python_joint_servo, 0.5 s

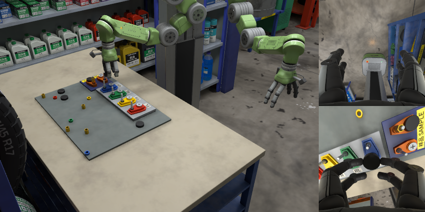R joints 99 -47 93 67 121 146 -147, 34 -515 100, 0 -1 -100, -98 19 0, 33, tips 18 -24 131, 18 24 131, -18 20 130, -18 -20 130. L joints -15 32 17 62 122 146 -133, 601 58 76, 0 0 -100, 0 -100 0, 126, tips 18 74 147, 18 -74 147, -18 -74 147, -18 74 147. Torso joints 747. Base. Camera 1335 -1005 826, -72 42 -55, 51 86 -1
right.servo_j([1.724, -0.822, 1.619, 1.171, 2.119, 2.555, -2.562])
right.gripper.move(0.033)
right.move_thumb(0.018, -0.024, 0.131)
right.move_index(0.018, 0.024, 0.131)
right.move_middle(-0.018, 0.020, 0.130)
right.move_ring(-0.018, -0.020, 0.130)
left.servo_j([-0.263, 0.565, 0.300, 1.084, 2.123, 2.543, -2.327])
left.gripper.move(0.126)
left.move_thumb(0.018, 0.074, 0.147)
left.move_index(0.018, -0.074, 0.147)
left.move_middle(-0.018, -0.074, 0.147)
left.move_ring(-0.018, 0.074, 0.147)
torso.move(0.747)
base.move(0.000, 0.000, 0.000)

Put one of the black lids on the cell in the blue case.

right.servo_j([1.729, -0.828, 1.474, 1.259, 2.200, 2.447, -2.485])
right.gripper.move(0.029)
right.move_thumb(0.018, -0.022, 0.130)
right.move_index(0.018, 0.022, 0.130)
right.move_middle(-0.018, 0.021, 0.131)
right.move_ring(-0.018, -0.021, 0.131)
left.servo_j([-0.262, 0.564, 0.300, 1.085, 2.123, 2.543, -2.327])
